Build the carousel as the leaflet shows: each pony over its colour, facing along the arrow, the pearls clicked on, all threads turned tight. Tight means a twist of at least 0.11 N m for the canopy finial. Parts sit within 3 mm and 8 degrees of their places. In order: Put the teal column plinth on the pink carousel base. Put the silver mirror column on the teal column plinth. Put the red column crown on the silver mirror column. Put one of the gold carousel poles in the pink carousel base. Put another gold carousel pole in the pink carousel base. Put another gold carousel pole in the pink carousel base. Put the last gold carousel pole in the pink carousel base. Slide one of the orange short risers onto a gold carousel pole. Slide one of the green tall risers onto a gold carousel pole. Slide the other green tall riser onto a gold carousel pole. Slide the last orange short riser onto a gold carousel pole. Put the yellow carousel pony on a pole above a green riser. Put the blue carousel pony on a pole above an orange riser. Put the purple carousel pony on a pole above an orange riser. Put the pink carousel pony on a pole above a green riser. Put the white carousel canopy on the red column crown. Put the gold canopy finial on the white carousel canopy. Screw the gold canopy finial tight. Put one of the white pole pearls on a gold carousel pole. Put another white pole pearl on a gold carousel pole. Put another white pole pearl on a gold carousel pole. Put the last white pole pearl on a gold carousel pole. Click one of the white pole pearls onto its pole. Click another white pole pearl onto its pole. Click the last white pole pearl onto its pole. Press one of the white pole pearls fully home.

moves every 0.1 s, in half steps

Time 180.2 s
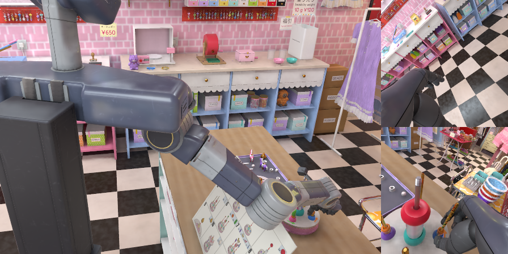C526 R614694482482594530583498556014t515526625i516566626m506544572r490540564l478540558e548623402 L361641534500600500521500402096t515512623i521394624m504394625r487393622l472396602e380655475

Rm500500502r500500502
Rm500500502
R498488498l500499501
R498472498e509480491
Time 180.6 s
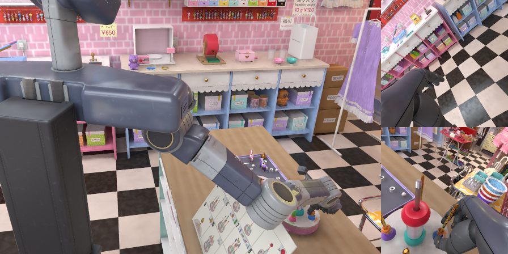C526 R614693482482594530583498556015t515526625i515567626m506543574r490540566l478539559e548623401 L361641534500600500521500402096t515512623i521394624m504394625r487393622l472396602e380655475

R498454498e512468484
R498438498l501500500e511462480
R498426498e511458478
R498418498e511454480
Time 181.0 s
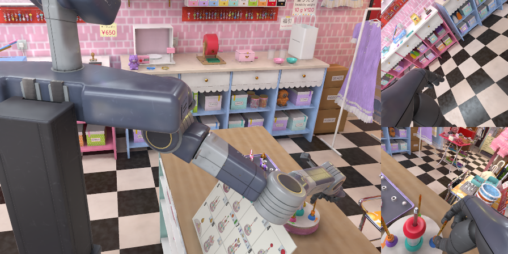C526 R615679482482594530583498556015t515526625i515567626m506543574r490540566l479539559e550614397 L361641534500600500521500402096t515512623i521394624m504394625r487393622l472396602e380655475

R492414503498494500500e510454484
R487412506496484499500e511454490
R479424511495474495500e509462495
R474444516493468493500
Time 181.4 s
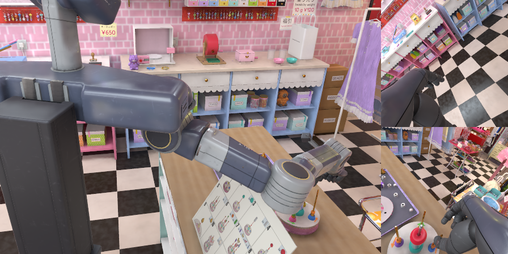C526 R611662484481595524574498567015t515526625i515567626m506543574r490540566l479539559e553605394 L361641534500600500521500402096t515512623i521394624m504394625r487393622l472396602e380655475

R470462516493466493500
R470474518493464493500
R470484516493464493500
R470490516495466493500
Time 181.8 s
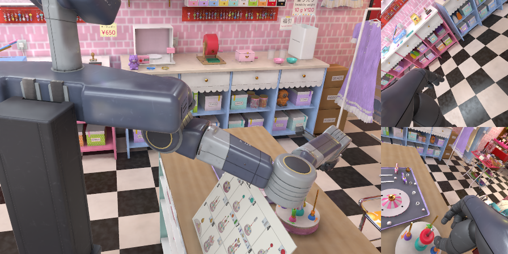C526 R605657488482597513553499585015t515526625i515567626m506543574r490540566l479539559e554603397 L361641534500600500521500402096t515512623i521394624m504394625r487393622l472396602e380655475

R470494516495466491500
R470498516497464490500e506498515
R468500515497464490500
R470502514497466490500
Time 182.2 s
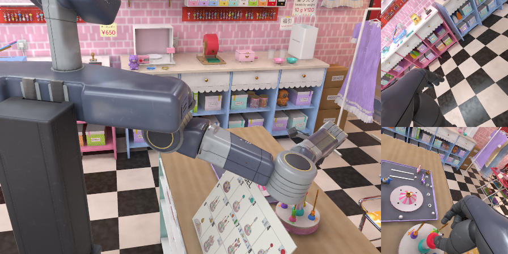C526 R599657491487599506528498596015t515526625i515567626m506543574r490540566l479539559e555603400 L361641534500600500521500402096t515512623i521394624m504394625r487393622l472396602e380655475

R470506516497466490500
R470508516499464490500
R468508515499464490500
R468508515499466490500
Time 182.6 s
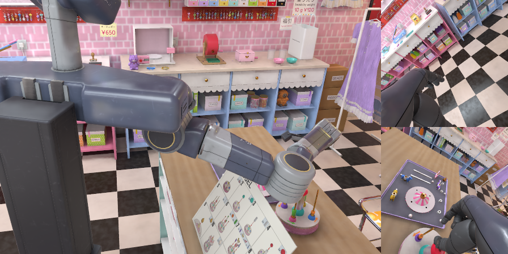C526 R593659495494600501501499600015t515526625i515567626m506543574r490540566l479539559e556605403 L361641534500600500521500402096t515512623i521394624m504394625r487393622l472396602e380655475

R469510512501466490500e504504516
R469512512503464490500
R470512514503464490500
R468514515503466490500
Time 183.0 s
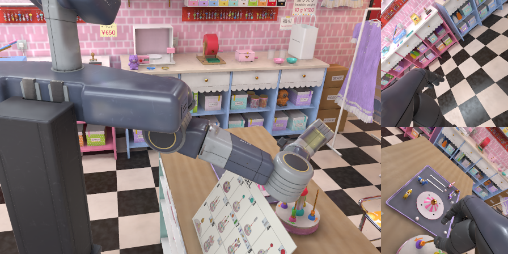C526 R587663498501600502474499597015t515526625i515567626m506543574r490540566l479539559e557607407 L361641534500600500521500402096t515512623i521394624m504394625r487393622l472396602e380655475

R470516514503466490500
R469516512503466490500
R469516512505466489500e502506516
R467516513505464491500
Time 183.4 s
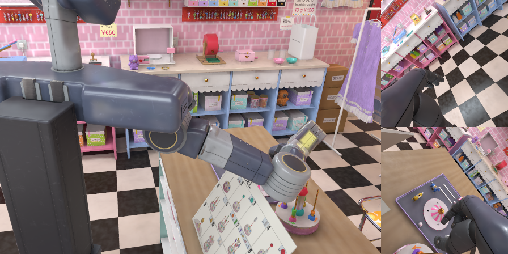C526 R581667502508599506449499586015t515526625i515567626m506543574r490540566l479539559e557610410 L361641534500600500521500402096t515512623i521394624m504394625r487393622l472396602e380655475

R469518512505464491500
R469520512507466491500
R471520512507466493500
R471520512507466493500
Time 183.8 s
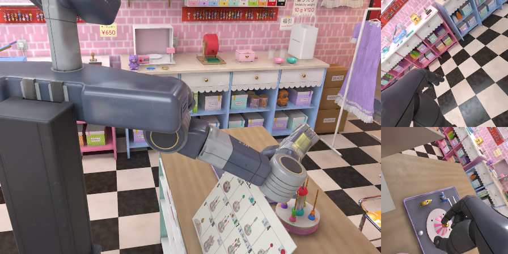C526 R575671505512598514428499569015t515526625i515567626m506543574r490540566l479539559e556613414 L361641534500600500521500402096t515512623i521394624m504394625r487393622l472396602e380655475

R469520512509466493500e499510520
R469520512509464493500
R471522512507464493500
R471522512507466495500
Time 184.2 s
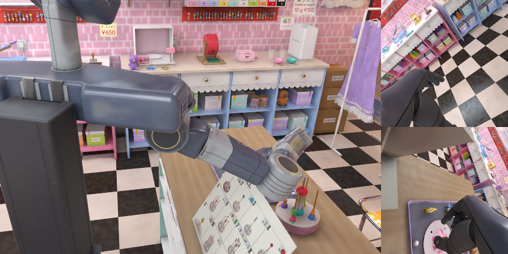C526 R568676509512597523412500547015t515526625i515567626m506543574r490540566l479539559e555616419 L361641534500600500521500402096t515512623i521394624m504394625r487393622l472396602e380655475

R471522512509466495500
R471524512512464496500
R473524512512464496500
R471526512510466497500e499506533
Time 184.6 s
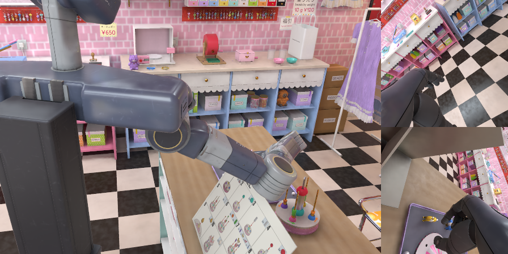C526 R562682512507594534402500521015t515526625i515567626m506543574r490540566l479539559e554620424 L361641534500600500521500402096t515512623i521394624m504394625r487393622l472396602e380655475

R473526512510466497500
R473526512510466499500
R473528512510464501500
R473530512510464501500
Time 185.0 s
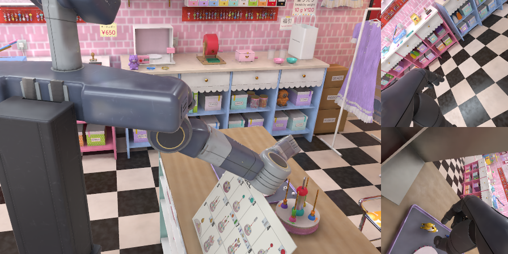C526 R556689515497591541400499494015t515526625i515567626m506543574r490540566l479539559e553622432 L361641534500600500521500402096t515512623i521394624m504394625r487393622l472396602e380655475

R473530512510468501500
R477530511510470501500
R483522508508478501500
R490510503504490499500
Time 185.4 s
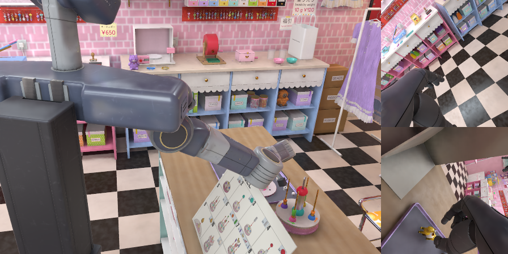C526 R552694518488588546403500475015t515526625i515567626m506543574r490540566l479539559e550624441 L361641534500600500521500402096t515512623i521394624m504394625r487393622l472396602e380655475

hold
hold
hold
R500510498
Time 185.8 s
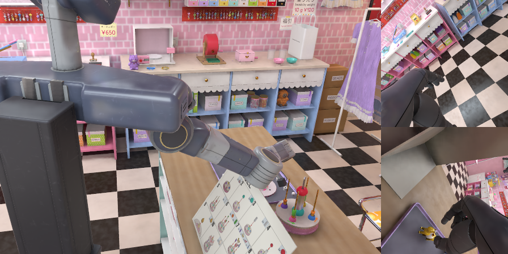C526 R552695518488588546403500475015t515526625i515567626m506543574r490540566l479539559e550624441 L360641534500600500521500402096t515512623i521394624m504394625r487393622l472396602e380655475

R502522498
R500524498
R498520498
R498514498
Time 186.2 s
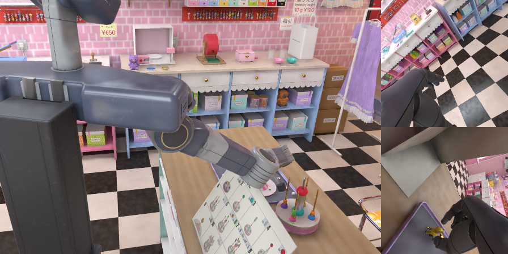C526 R552700518488588546403500475015t515526625i515567626m506543574r490540566l479539559e548626444 L361641534500600500521500402096t515512623i521394624m504394625r487393622l472396602e380655475

R500508498
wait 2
R498498498
hold
Rt500506500i500495500
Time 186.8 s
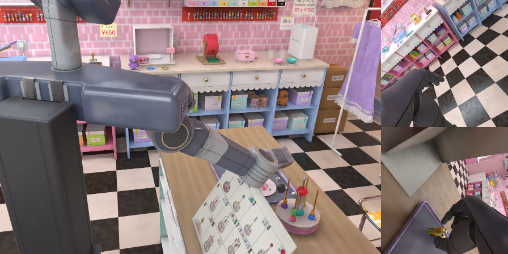C526 R552701518488588546403500475014t515526625i515567626m506543574r490540566l479539559e548626445 L360641534500600500521500402096t515512623i521394624m504394625r487393622l472396602e380655475

Rt500507500
Rt499507500i500494500
Rt499506500i500494500
Rt500506500i501494500
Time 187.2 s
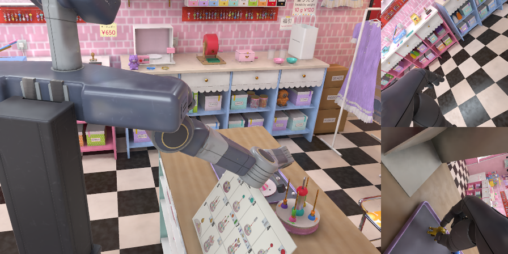C526 R552701518488588546403500475002t515534625i516559626m506544574r490540566l479539559e548626445 L360641534500600500521500402096t515512623i521394624m504394625r487393622l472396602e380655475

Rt500506500i501494500
Rt500506500i501494500
Rt500505498i500495498
Rt501509496i501491496m500500497r500501498l500500498
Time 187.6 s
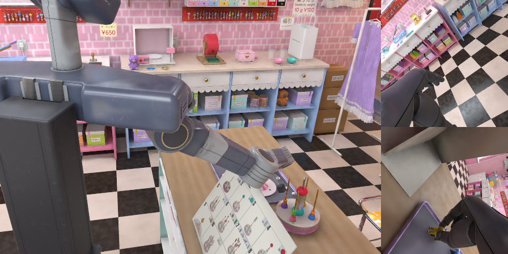C526 R552701518488588546403500475000t514536625i516557626m506544574r490540566l479539559e548626445 L360641534500600500521500402096t515512623i521394624m504394625r487393622l472396602e380655475

Rt502511495i502489495r500500497
R498496498m500500497l501500497
R498480498t502512496i502489496m500500497r500500497e509488493
R499462496500502500500m500500497r500500497l501500498
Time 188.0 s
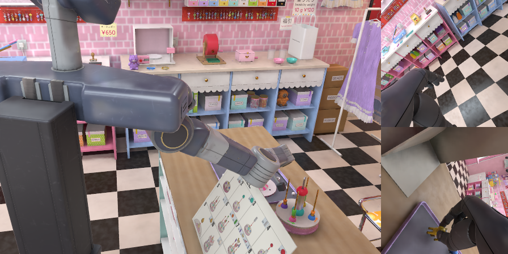C526 R552698518488588546403500475000t515537624i516556626m506544570r490540562l479539556e549625444 L361641534500600500521500402096t515512623i521394624m504394625r487393622l472396602e380655475

R507448495500512500500m500500497r500500497l500500498
R513440494500522500500
R519444491500530500500m500500497r500500497l500500498
R521452491500534500500e510492446
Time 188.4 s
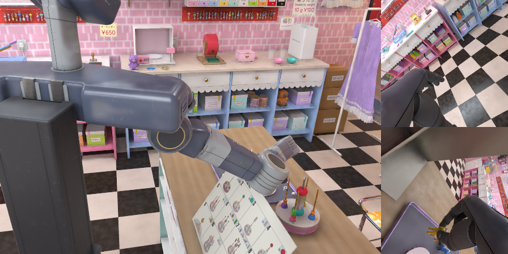C526 R556686517497588547400500493000t515537624i516556626m506544566r491540559l479539554e552623433 L360641534500600500521500402096t515512623i521394624m504394625r487393622l472396602e380655475

R523458491500536500500m500500497l500501498e507492449
R523464491500536500500m500500497r499501498l500501498e503496453
R523468493502536500500e500498456
R523470493502536500500e498498460
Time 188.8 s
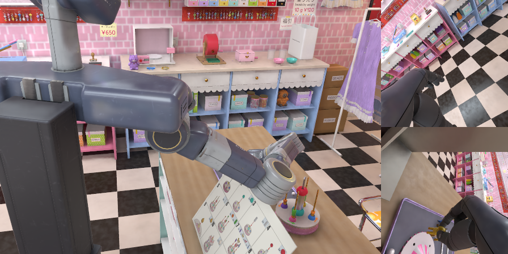C526 R562679515510588546402500521000t515537624i516556626m506544563r490541557l479540552e553622422 L361641534500600500521500402096t515512623i521394624m504394625r487393622l472396602e379655475

R523472491500536500500m500501499r500502499l500501499e497498462
R523474491500536500500e497498464
R523474493502536500500e497496466
R523474493502536500500
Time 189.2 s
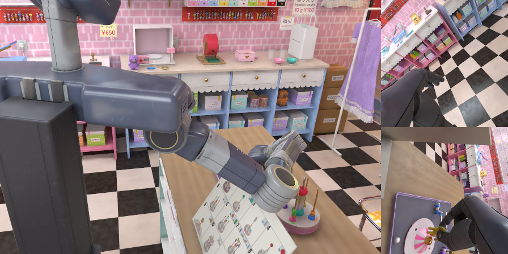C526 R568673514522588542412500547000t515537624i516556626m506545563r490542556l478541551e553621414 L361641534500600500521500402096t515512623i521394624m504394625r487393622l472396602e380655475

R523476493500536500500
R523478493500536500500
R523478493500536500500
R523478493500536500500e503484479
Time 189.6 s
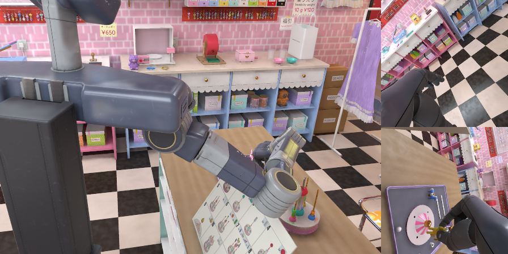C526 R575669512533588534429500570000t515537624i516556626m506545563r490542556l478541551e552620408 L361641534500600500521500402096t515512623i521394624m504394625r487393622l472396602e380655475

R523480493500536500500e503480481
R523480493502536500500e504480485
R525480494502536500500
R523482495500536500500
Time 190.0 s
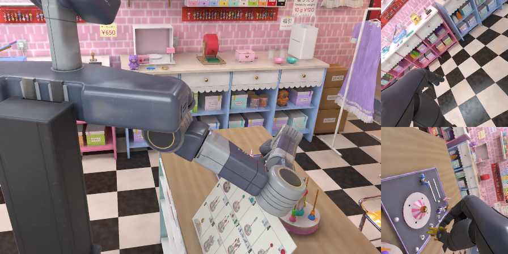C526 R581665511541588524451499587000t515537624i516556626m506545563r490542556l478541551e553615404 L361641534500600500521500402096t515512623i521394624m504394625r487393622l472396602e380655475

R523482493500536500500
R523482493500536500500
R525482494500536500500
R525484494500536500500
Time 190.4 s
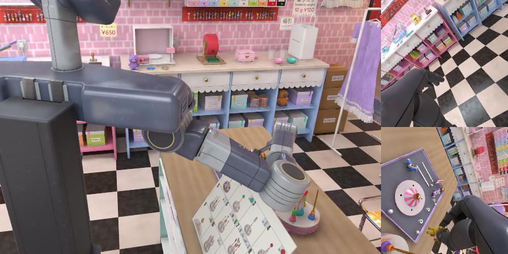C526 R587661509546588511476500597000t515537624i516556626m506545563r490542556l478541551e554611403 L361641534500600500521500402096t515512623i521394624m504394625r487393622l472396602e380655475

R523484495500536500500
R525484494500536498500t503511497r500501500
R525486492500538498500e506496515
R523486495502538500500
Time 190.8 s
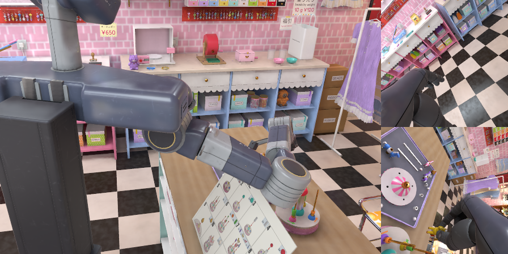C526 R593658508547588498504500600000t515537625i516556626m506545563r490543556l478541551e555610406 L361641534500600500521500402096t515512623i521394624m504394625r487393622l472396602e380655475

R525486494500536500500
R525490492500536500500
R525490494500536500500
R525492494500536500500
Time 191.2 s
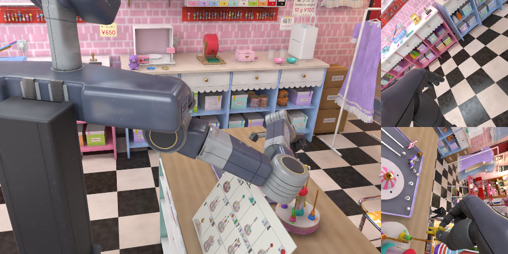C526 R599656506545588485531500595000t515537625i516556626m506545563r490543556l478541551e556611411 L361641534500600500521500402096t515512623i521394624m504394625r487393622l472396602e380655475

R527494494500536498500
R525498494500536498500e507496533
R521506495500532500500
R519514493500526500500
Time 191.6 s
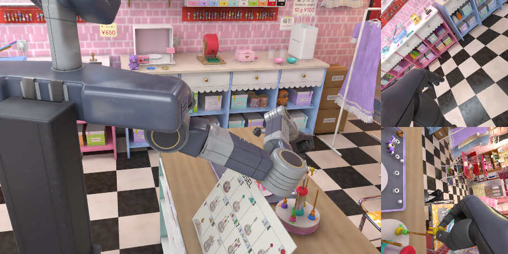C526 R605657505540588474555500584000t515537625i516556626m506545563r490543556l478541551e557611418 L361641534500600500521500402096t515512623i521394624m504394625r487393622l472396602e380655475

R509510495500516500500
hold
R498498498
hold
R498498498500500498500
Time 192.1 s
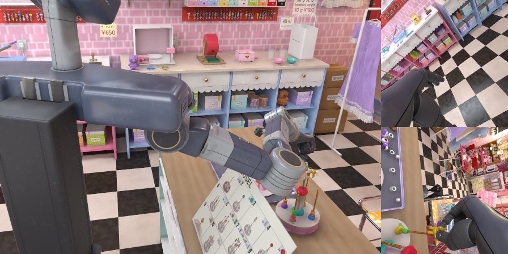C526 R606658505538588473559500581000t515537625i516556626m506545563r490543556l478541551e557612420 L361641534500600500521500402096t515512623i521394624m504394625r487393622l472396602e380655475

R498500498499506494500
R498500498501512490500
R498502498
R498504498
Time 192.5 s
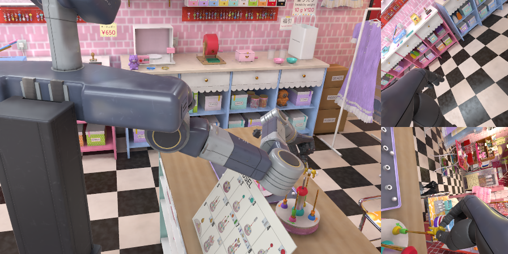C526 R606659505541586471563497578000t515537625i516556626m506545563r490543556l478541551e557613421 L361641534500600500521500402096t515512623i521394624m504394625r487393622l472396602e380655475

R498504498
R498504498
R498504498
R498504498
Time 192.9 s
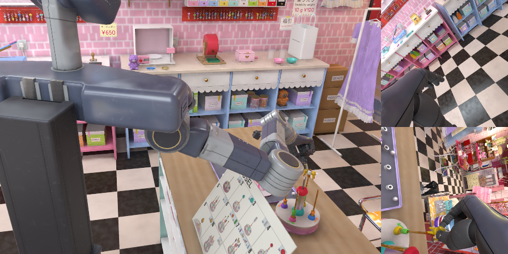C526 R606660505541586471563497578000t515537625i516556626m506545563r490543556l478541551e556614421 L361641534500600500521500402096t515512623i521394624m504394625r487393622l472396602e380655475

R498506498
R498508498
R498508498
R498510498
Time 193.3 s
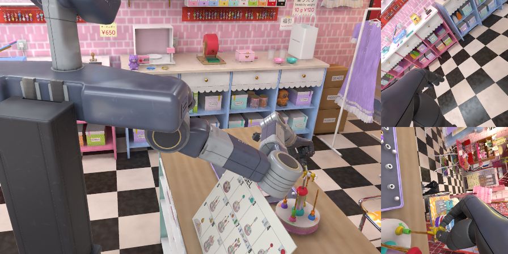C526 R606663505541586470563497578000t515537625i516556626m506545563r490543556l478541551e556615421 L361641534500600500521500402096t515512623i521394624m504394625r487393622l472396602e380655475

R498516498
R498524498
R498534498e497510505
R498544498e495514507
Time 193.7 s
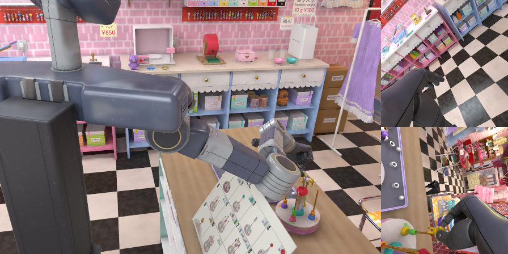C526 R606670505541586470563497578000t515537625i516556626m506545563r490543556l478541551e555617422 L361641534500600500521500402096t515512623i521394624m504394625r487393622l472396602e380655475

R498550498e491520507
R498550498
R498538498
R498524498
